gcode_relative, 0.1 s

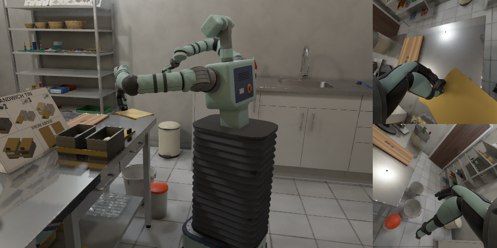R 520 -100 241, 0 0 -100, 100 0 0, 81, tips 13 -10 103, 18 89 104, 3 90 105. L 535 270 132, -39 9 -92, -89 20 40, 9, tips 13 -27 104, 17 -49 105, 4 -49 105. Base. Camera -652 1409 538, 53 -79 -29, -83 -56 2

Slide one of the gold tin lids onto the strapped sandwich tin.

T2 G91 G1 X-3.7 Y0.6 Z1.4 A0.3 B0.4 C-4.0 S0.0
